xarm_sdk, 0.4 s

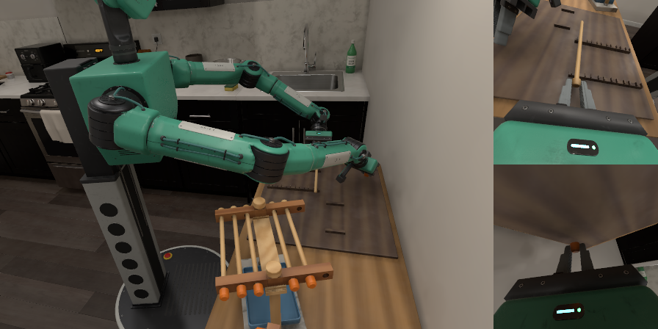R 854 -1 872, 50 46 -73, -67 75 1, 17. L 695 139 870, -21 -82 -53, -97 25 0, 17. Base. Camera 426 -956 1504, -3 86 -51, 100 -2 -8
right.set_servo_cartesian([853.5, -0.6, 871.6, 179.1, 42.9, -138.8])
right.set_gripper_position(129)
left.set_servo_cartesian([694.8, 138.6, 870.2, 180.0, -57.8, -104.3])
left.set_gripper_position(129)
base.move(0.0, 0.0, 0.0)

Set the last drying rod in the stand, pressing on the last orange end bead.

right.set_servo_cartesian([811.6, -89.1, 910.2, 177.8, 30.9, -156.3])
right.set_gripper_position(0)
left.set_servo_cartesian([658.0, 92.3, 909.3, 179.8, -58.0, -100.4])
left.set_gripper_position(0)
base.move(-0.2, 0.0, 0.0)
